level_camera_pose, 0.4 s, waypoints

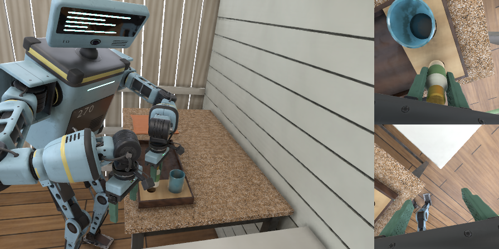R -119 541 529, -1 100 -1, -35 -1 -94, 87. L -48 589 751, 1 100 0, -35 0 -94, 32. Base. Camera 699, 5 43 90, 99 -13 0
R470635382499600499465499406087 L488647438501600500465500406032 B500500500

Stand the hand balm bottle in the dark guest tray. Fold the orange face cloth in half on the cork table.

R470635382499600499466499406087 L485652437500600500465500406024
